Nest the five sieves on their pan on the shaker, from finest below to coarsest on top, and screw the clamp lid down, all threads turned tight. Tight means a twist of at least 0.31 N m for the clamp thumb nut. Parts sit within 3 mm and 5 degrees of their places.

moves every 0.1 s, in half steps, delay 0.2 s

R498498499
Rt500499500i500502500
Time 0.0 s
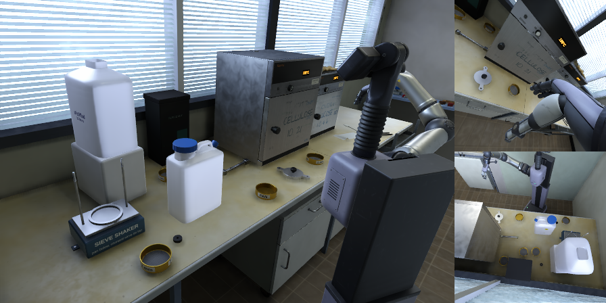C525 R658579568500600500468500595080t513490603i518589604m503590605r489590602e695581495

Rt500493497i500508496m500505498r500502499
Rt499486493i500515491m500512493r500508496
Rt500483489i500518487m500516489r500515490
Rt500486489i500515489m500515489r500516489
Rt500492492i500511490m500510492r500510492
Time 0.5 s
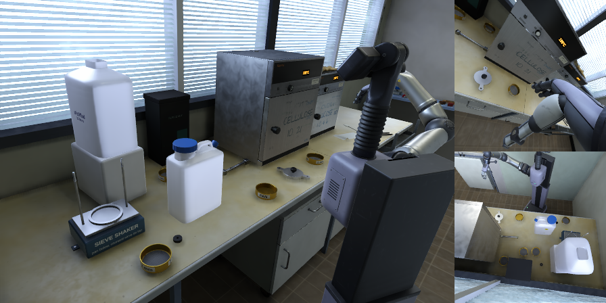C525 R658579568500600500468500595080t512480599i518598600m503598601r489595600e695581495

Ri500504496r500507494
Rt500499498
Rr500503498
hold
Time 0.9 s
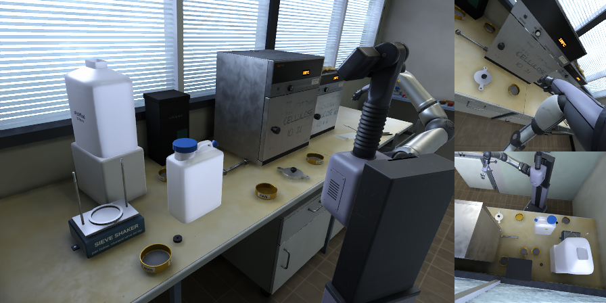C525 R658579568500600500468500595080t512469590i518610590m503610591r489609589e695581495

R496498505504502501500
R494496511509506505500
R492492519515510507500
R490486528521512512500
R485480537529514516500
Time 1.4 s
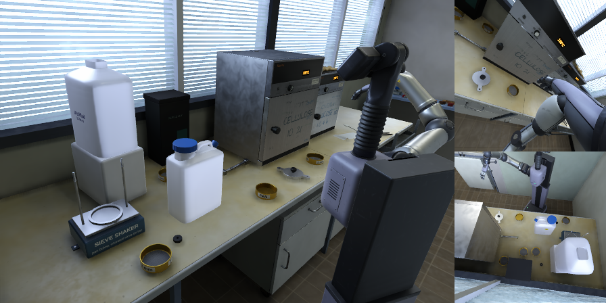C525 R657579569499600502469498595080t513469589i518610590m503610591r489611588e695581495

R483474543535516521500e508506491
R478468546539516524500e509506489
R475458547546514529500e510510488
R467450543551510536500e512514489
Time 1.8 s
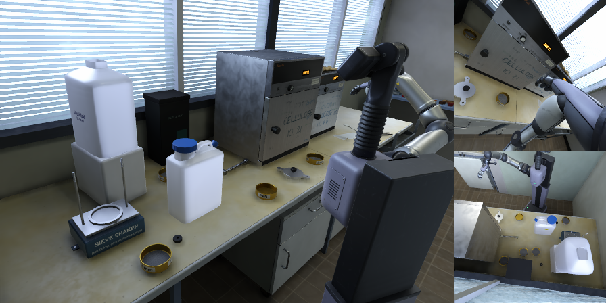C525 R655576576491598518478481596080t513469589i518610590m503610591r489611588e696582494

R461440538555506540500e512518489
R456432531558500542500e512518489
R456424526564496542500e509516492
R454418522567492539500e507512495
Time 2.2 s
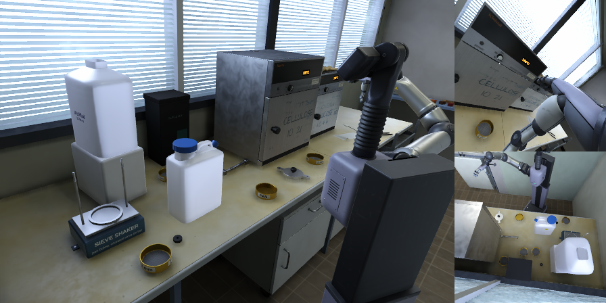C525 R650568585475585546491451587080t513469589i518610590m503610591r489611588e697584492

R453422516567486531500e502508501
R454436512563480521500e497502507
R452458508557476505500e496498505
R448484501548470492500e494494508
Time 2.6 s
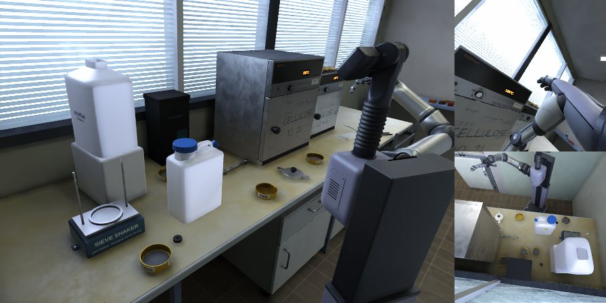C525 R642553590456554572504421562080t513469589i518610590m503610591r489611588e698585492

R439512492536462481500e493498512
R432542486527456470500e494498511
R431570480515452463500e494500511
R435602475499450453500e494496508
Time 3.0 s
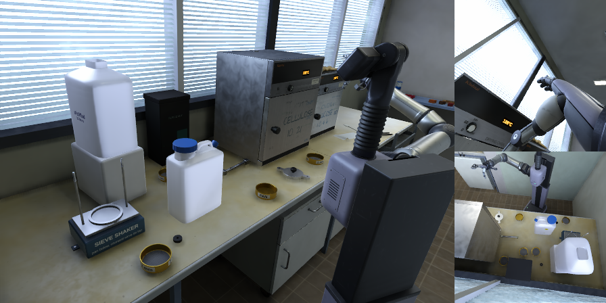C525 R633548591443532576494407536080t513469589i518610590m503610591r489611588e697585493

R445630473485454446500e494496508
R462648474474460440500e494496508
R480658474465466438500e493500512
R502660476459474436500e494502511
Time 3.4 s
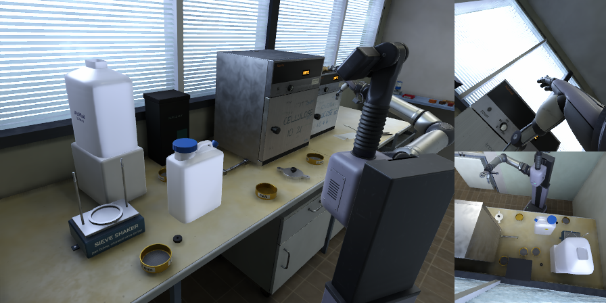C525 R621564587433545559462411526080t513469589i518610590m503610591r489611588e696584495

R523658478456484436500e494498508
R539646478456492436500e494496508
R550632479458498440500e495498506
R558614480462504446500e495496506
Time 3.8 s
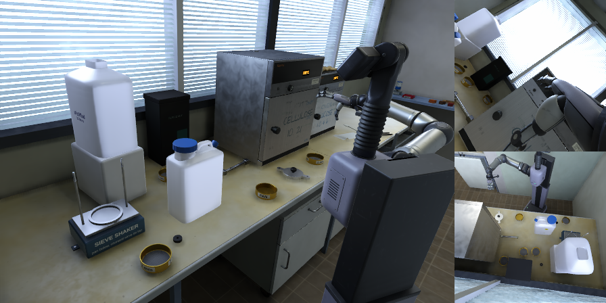C525 R621593582448578534429438533080t513469589i518610590m503610591r489611588e695584497

R558596483465508451500e495498506
R557578484471510456500e496498505
R549560488478510464500e496498505
R539544490483508473500e497500503
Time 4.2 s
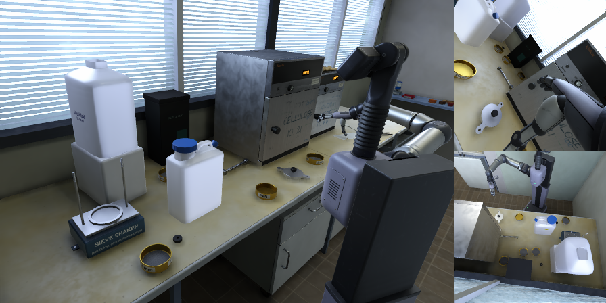C525 R632615578478597513414474545080t513469589i518610590m503610591r489611588e694584497

R526528493487506481500e497500503
R515514494
hold
R500500497500500497500
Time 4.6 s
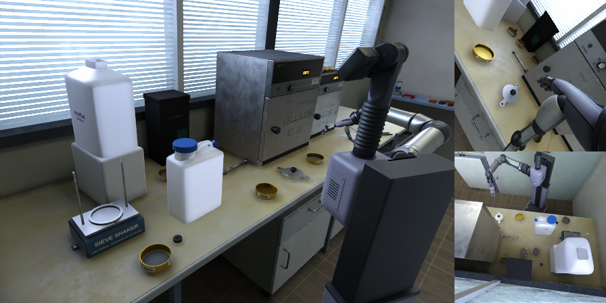C525 R640625576496600502414496551080t513469589i518610590m503610591r489611588e694584498

hold
hold
hold
hold
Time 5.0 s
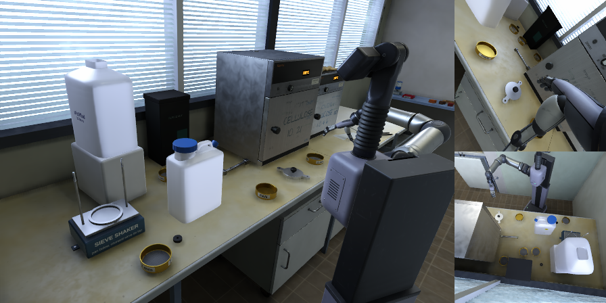C525 R641626575499600500414499551080t513469589i518610590m503610591r489611588e694584498

hold
R496496499
hold
R497496497
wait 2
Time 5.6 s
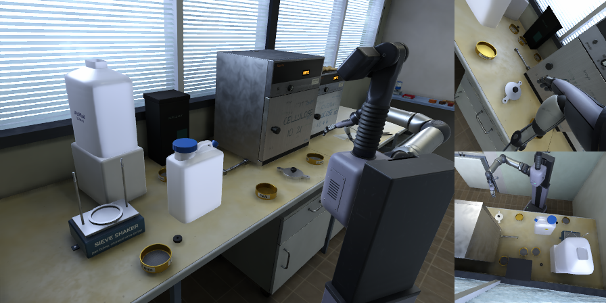C525 R641625575499600500414499551080t513469589i518610590m503610591r489611588e693584498

hold
R481508492502502501500
R463520485502506501500
R436538477500510500500
R416552470500514500500
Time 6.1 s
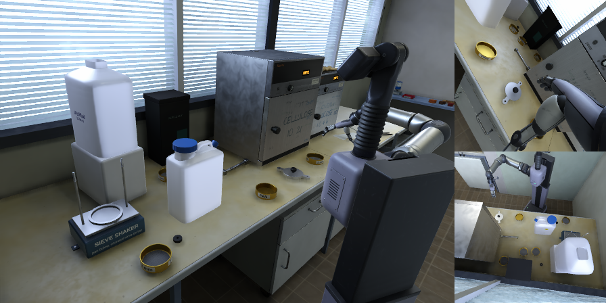C525 R639626575499600501415498552080t513469589i518610590m503610591r489611588e694584498

R400562465500516500500
R394566463502518501500
R391566463502518501500e451456535
R390566464502518501500
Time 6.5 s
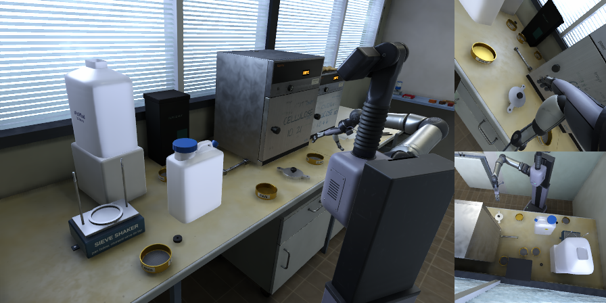C525 R625635570499600501419499559080t513469589i518610590m503610591r489611588e692582500

R388564466500518503500
R388566466500518503500e385438553
R387566465499518502500e391474558
R384564465499518502500
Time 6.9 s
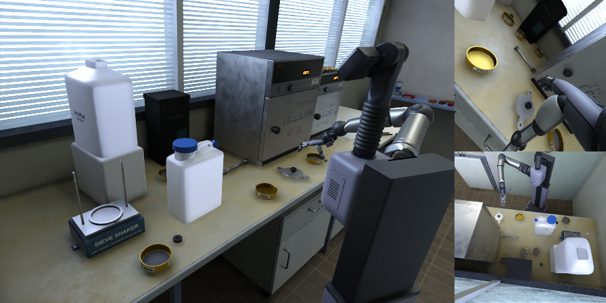C525 R606647564499600502426498568080t513469589i518610590m503610591r489611588e680572507

R384560468500520503500
R385558471502520504500
R383556472502520504500
R382554471502518501500
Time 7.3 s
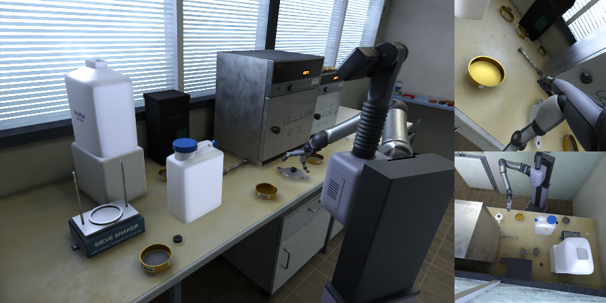C525 R587659559499600501434499575080t513469589i518610590m503610591r489611588e662571518

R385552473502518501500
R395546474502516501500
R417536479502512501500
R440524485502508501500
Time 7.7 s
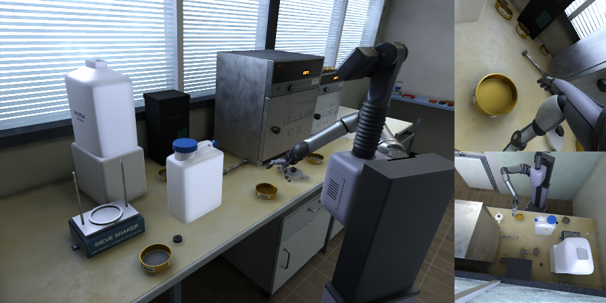C525 R566668554499600502443498582080t513469589i518610590m503610591r489611588e644580526

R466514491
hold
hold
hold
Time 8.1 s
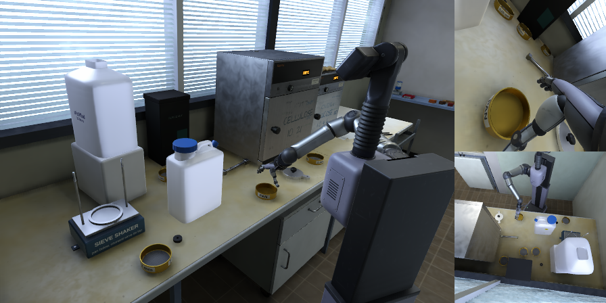C525 R557673552499600503447497585080t513469589i518610590m503610591r489611588e632586527

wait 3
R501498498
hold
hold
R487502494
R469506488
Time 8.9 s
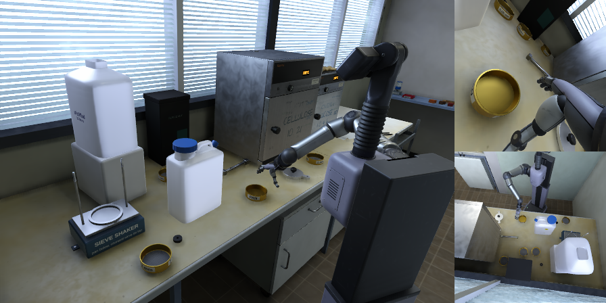C525 R557673552498600503447497585080t513469589i518610590m503610591r489611588e632586528

R448510481
R438512478499502502500
R442512479
R457508483
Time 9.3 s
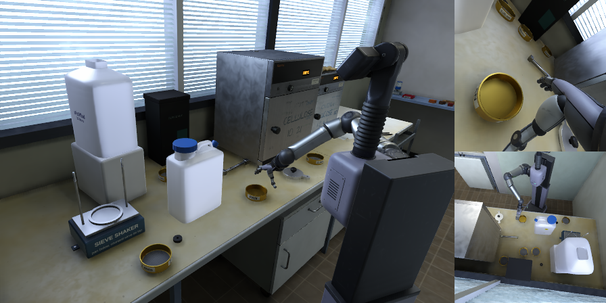C525 R552674550499600503447497585080t513469589i518610590m503610591r489611588e628587527

R476504488500500500500
R489500494
hold
hold
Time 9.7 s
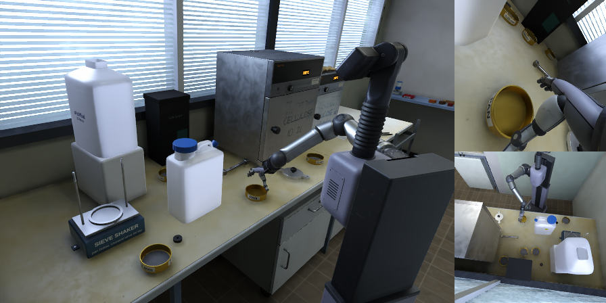C525 R544676548498600502448497585080t513469589i518610590m503610591r489611588e620590526

R498512499
R498528499501498498500
R498542499
R498546499
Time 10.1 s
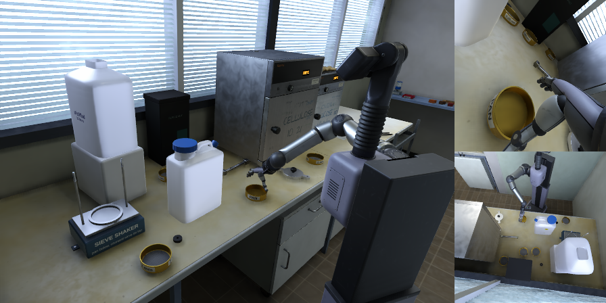C525 R544677547498600502447497585080t513469589i518610590m503610591r489611588e620590526

R498540499
R500534497
R501520498
hold
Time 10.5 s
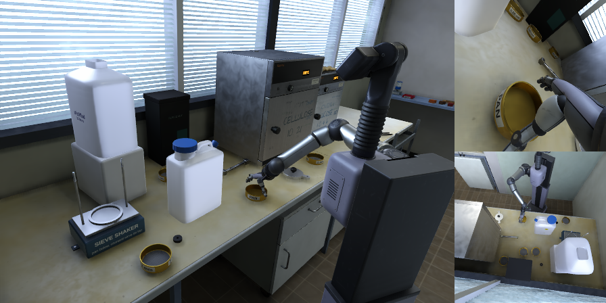C525 R544684548499600503447497585080t513469589i518610590m503610591r489611588e618595526

hold
hold
Rt500502503i500495504m500496504r500495504
Rt500504505i500494505m500495504
Rt500504504i500494504m500495504r500494504
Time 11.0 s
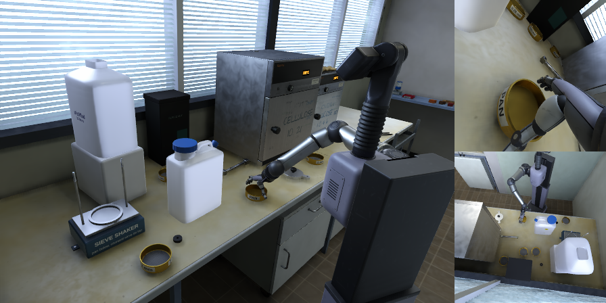C525 R544686547499600503447497585080t512469589i518610590m503610591r489611588e617597526

Rt500503502i500494504m500494504r500495504
Ri500495504m500495504r500495504
Rt500502501m500495503r500495503
Rt500503502i500495503m500495503r500495504
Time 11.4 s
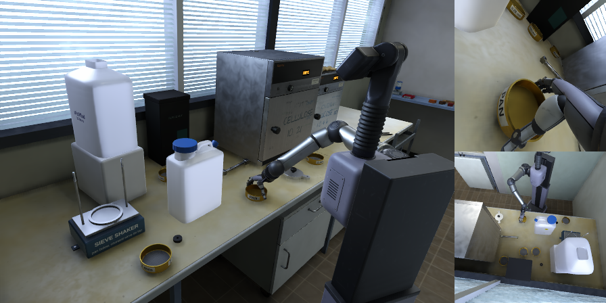C525 R544686547499600503447497585080t512474594i518602596m503603597r489604594e617597526

Rt500503502i500499500m500495503r500495503
Rt500503502i500501499m500496503r500495503
R498500499t500504503m500496503r500494503
Rt500504503m500501500
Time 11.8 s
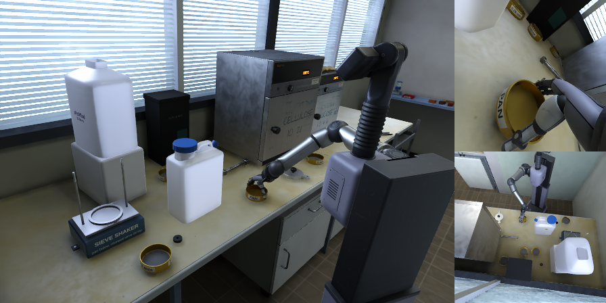C525 R544686547499600503447497585080t513477596i518599598m503598601r489598598e617597526

Rt500504502i500499501m500499500
Rt500507502i500495502m500496500r500499500
Rt500513504i500491503m500494501r500498501
Rt500514504i500492503m500493501
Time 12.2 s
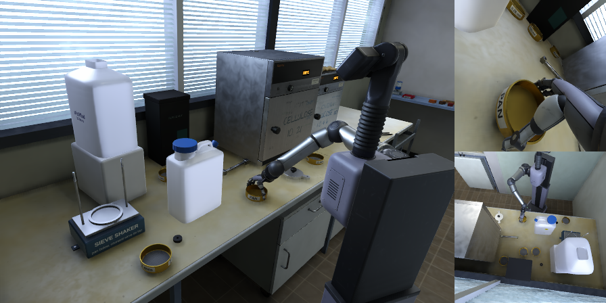C525 R544686548499600503447497585080t513480598i518600598m503597602r489594600e617597526

Rt500513504i500493503m500492502r500497501
Rt499512504r500495501
Ri499492503m501491502
Rt498512504r501497501
hold
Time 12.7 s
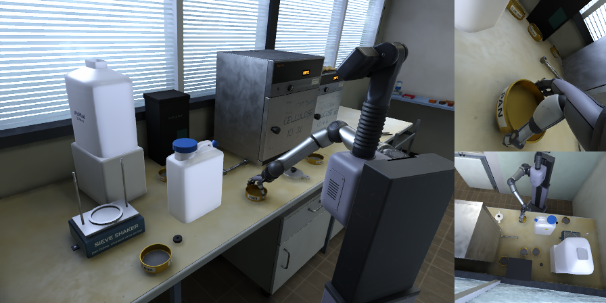C525 R544686548499600503447497585080t514484600i518597599m503596602r489593600e617597526

hold
R501496498
R501490498
R498474499
R500456497
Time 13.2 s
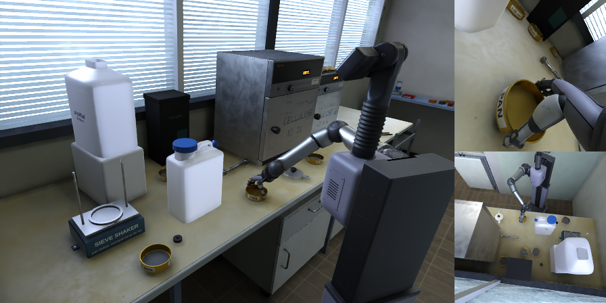C525 R544686547499600502447497585080t513483600i518596599m503596602r490594600e617597526

R503440487t498512504i500494503m501492502
R510430472500502500500
R518432443500506500500e525450497
R528440415500508500500e524456496
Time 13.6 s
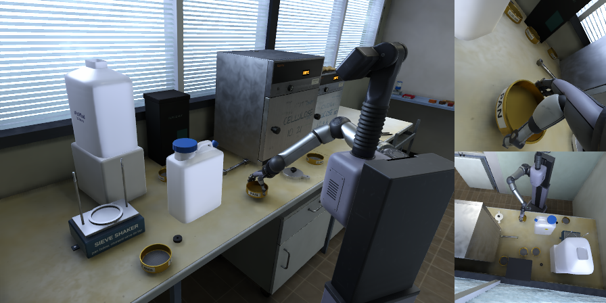C525 R544679547499600503447497585080t513483600i518596599m503596602r490594600e619593526

R534448391500510500500
R536452383500510500500
R537456385500508500500
R535462394500508500500
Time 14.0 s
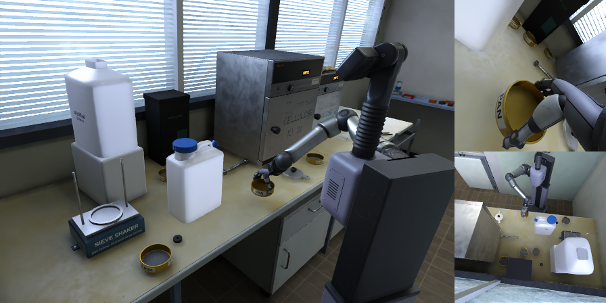C525 R549669532498600503451497587080t513482600i518596600m503596602r490594600e622585526

R530472416
R521480440498504499500
R512488466
hold
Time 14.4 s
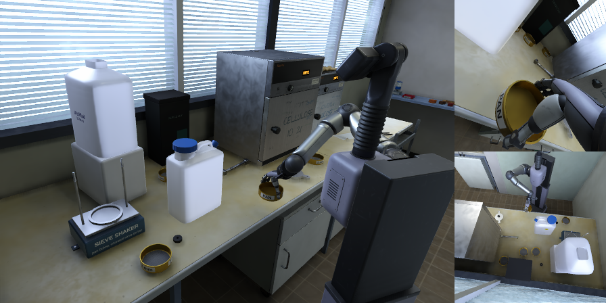C525 R555663515498600503455497589080t513482600i518596600m503596602r490594600e622579524

Ri498494502r500496501
hold
hold
hold
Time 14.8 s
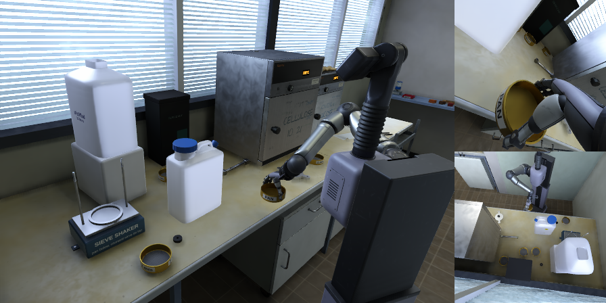C525 R556662512499600502455497589080t513482600i518596600m503596602r490593600e621577523

hold
B501505507
B502515518
B504526531
R490500497501502498500 B505535543
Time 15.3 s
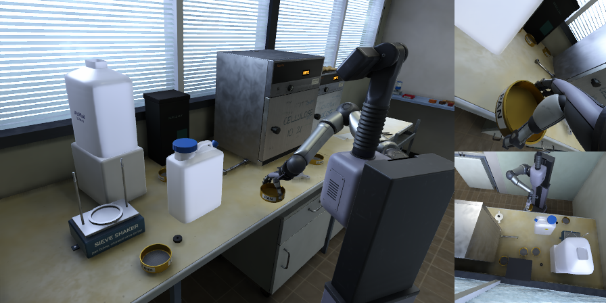C525 R554662512498600502454497589080t513482600i517596600m503596602r489593600e620577523

B506544554
B507551563
B507556570
B507560574
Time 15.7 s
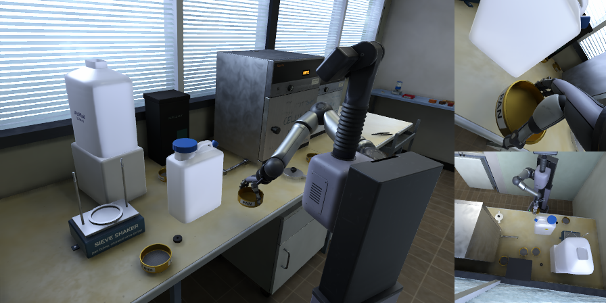C525 R526663500498600502443497582080t513482600i517596600m503596602r489593600e594578521

B507562576
Rt499512504i499495502 B507562576
R502496496 B506559574
B506555569
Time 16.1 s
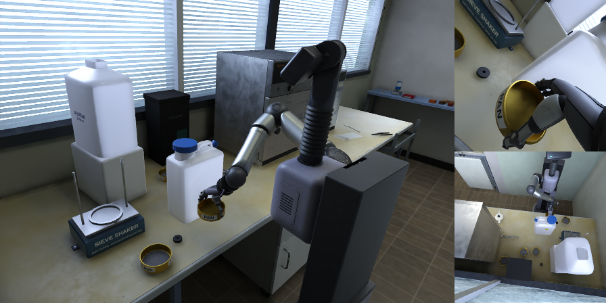C525 R487663474498600502426497567080t513482600i517596600m503596602r489593600e550577510

B506550562
B506543553
B505534543
B503524531
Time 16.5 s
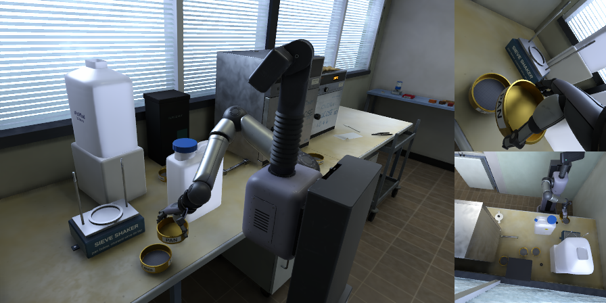C525 R458663443498600502414497551080t513482599i517596600m503596602r489593600e511577490

R505496503 B502514518
hold
hold
hold
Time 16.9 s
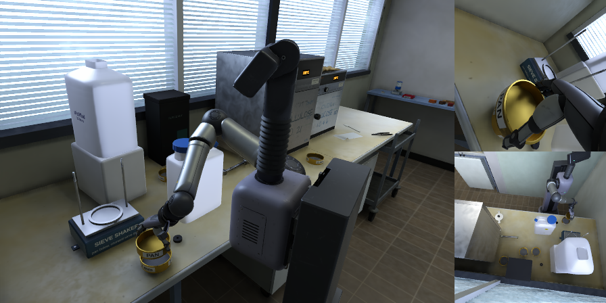C525 R449662429498600502410497544080t513482599i517596600m503596602r489593600e494577478

hold
hold
R488494509500502500500
R473490523t498511503r501495502
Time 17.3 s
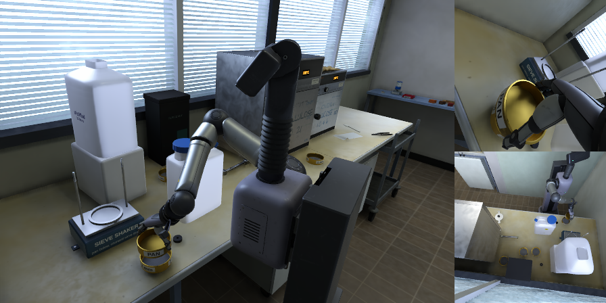C525 R449662430497600501410497544080t513482599i517596600m503596602r489593600e494577478

R450484542500506500500
R431480555500508500500
R417478567500510502500
R410478571500508502500i500495502m501491502r500493502e507508513
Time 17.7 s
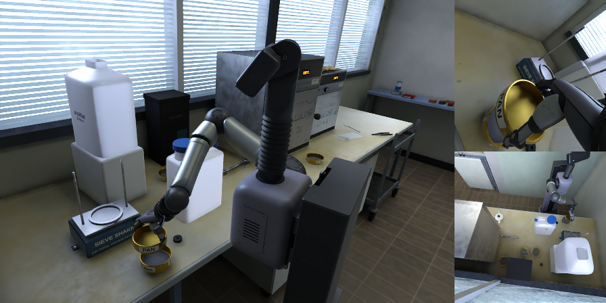C525 R444661435498600501411498546080t513483600i517597600m503596602r489593600e496577479

R406482573502508501500
R406484571502508500500
R404488572500510500500
R403490570500508502500e479530490
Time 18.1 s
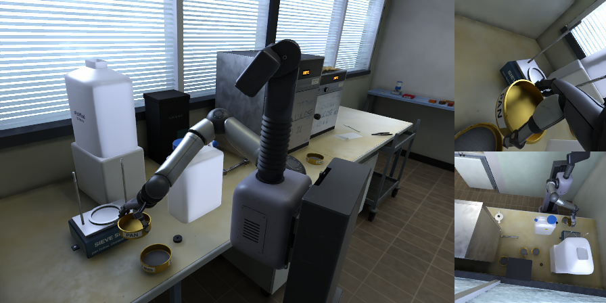C525 R428658447498600502414497551080t513483600i518597600m503596602r489593600e497578481

R403492568500508502500e474538486
R405496568500508502500e468544479
R410498564500508502500e464544471
R417502559500508502500e466550469
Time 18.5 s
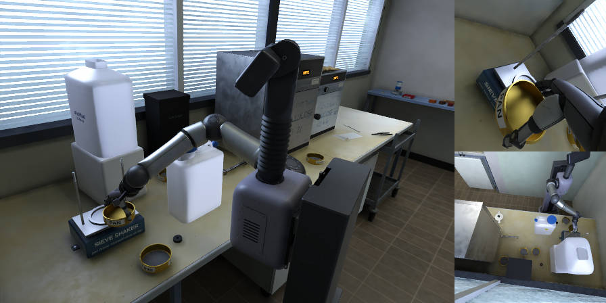C525 R411657460498600502417498555080t513483600i518597600m503596602r489593600e493582480

R434502544
R455502529
R477498514
hold
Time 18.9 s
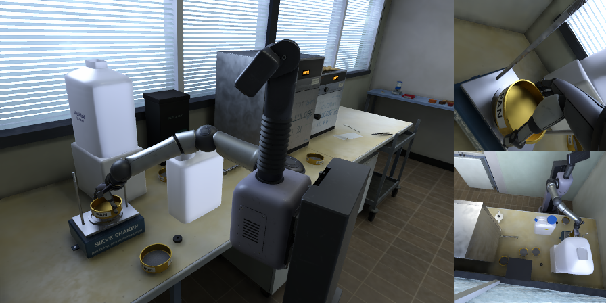C525 R397658470498600501419498559080t513483600i518597600m503596602r489593600e488591475

hold
Rt496509503i499495502r501493502
hold
R501498498
R500508500
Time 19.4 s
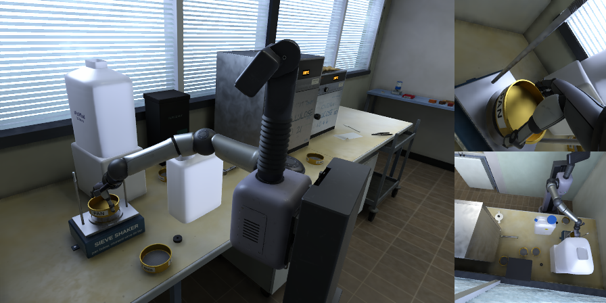C525 R395658471497600502419497559080t513483600i518596600m503596602r489593601e486593473

R500518502
R501522504
R500518502
R502516500
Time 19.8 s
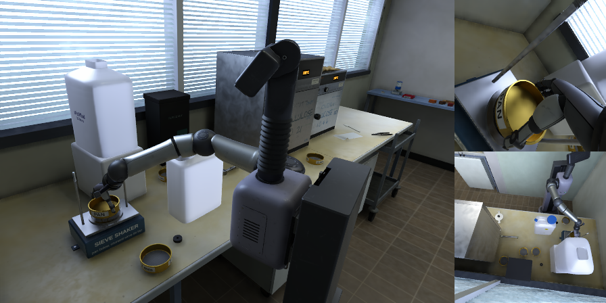C525 R395660471498600502419497559080t512482599i518596600m503595603r489592601e486594473

R501514498t498511503i499497501m501492502
R501510498
hold
hold
